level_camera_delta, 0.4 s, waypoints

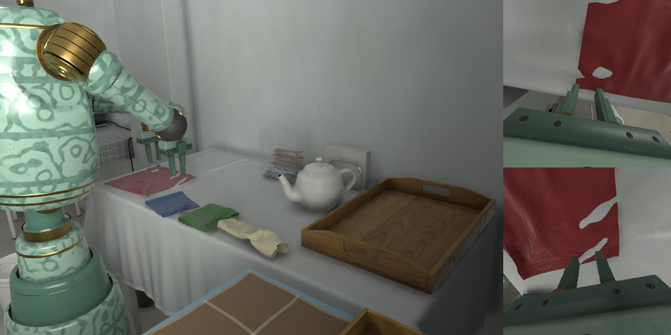R -286 453 1378, 0 100 1, 69 0 72, 30. L -413 455 1557, 1 100 0, -69 1 -72, 30. Base. Camera 495, -1 31 95, 100 5 0

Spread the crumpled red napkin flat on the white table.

R450499450499500500500 L500500500 B500500500
